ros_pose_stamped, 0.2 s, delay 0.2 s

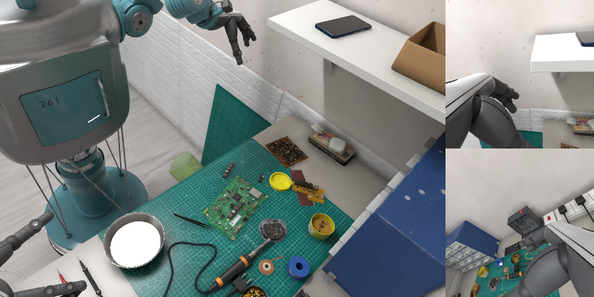R 577 -174 1037, 1 98 -21, 92 -9 -38, 96, tips 15 -12 123, 21 106 124, 4 106 125. L 365 427 1086, 49 34 -80, 47 -88 -8, 91, tips 15 12 123, 19 -105 124, 4 -82 122. Camera 852 -150 1500, -45 50 -74, 67 74 9
right_pose: {position: {x: 0.5771, y: -0.1741, z: 1.0373}, orientation: {x: -0.652, y: -0.424, z: -0.350, w: 0.522}}
right_gripper: {position: 0.0960}
right_thumb: {thumb_x: 0.0150, thumb_y: -0.0120, thumb_z: 0.1231}
right_index: {index_x: 0.0212, index_y: 0.1056, index_z: 0.1243}
right_middle: {middle_x: 0.0040, middle_y: 0.1063, middle_z: 0.1253}
left_pose: {position: {x: 0.3652, y: 0.4268, z: 1.0865}, orientation: {x: -0.924, y: -0.220, z: -0.293, w: 0.113}}
left_gripper: {position: 0.0910}
left_thumb: {thumb_x: 0.0152, thumb_y: 0.0120, thumb_z: 0.1231}
left_index: {index_x: 0.0192, index_y: -0.1055, index_z: 0.1242}
left_middle: {middle_x: 0.0039, middle_y: -0.0825, middle_z: 0.1221}

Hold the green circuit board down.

right_pose: {position: {x: 0.5771, y: -0.1742, z: 1.0372}, orientation: {x: -0.652, y: -0.424, z: -0.350, w: 0.522}}
left_pose: {position: {x: 0.3652, y: 0.4269, z: 1.0865}, orientation: {x: -0.924, y: -0.220, z: -0.293, w: 0.113}}
left_gripper: {position: 0.0714}
left_thumb: {thumb_x: 0.0152, thumb_y: 0.0119, thumb_z: 0.1231}
left_index: {index_x: 0.0157, index_y: -0.1056, index_z: 0.1242}
left_middle: {middle_x: 0.0065, middle_y: -0.0432, middle_z: 0.0782}
